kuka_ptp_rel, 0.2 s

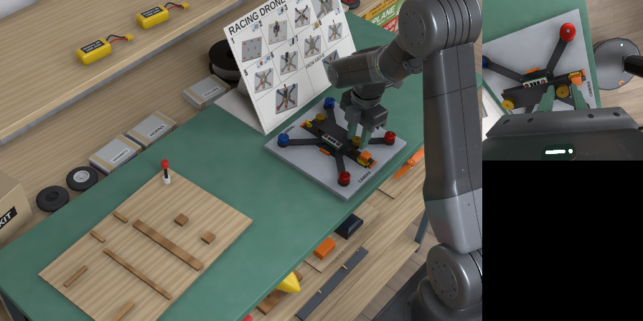R joints 24 42 90 0 49 76, 476 -256 931, -1 1 -100, -98 18 1, 32. Torso joints 497. Base. Camera -73 733 2004, 47 -50 -73, -72 -70 1

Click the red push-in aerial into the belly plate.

PTP_REL {A1 -1.77, A2 -2.26, A3 -0.69, A4 -0.24, A5 2.62, A6 0.69}
GRIP(35.3)
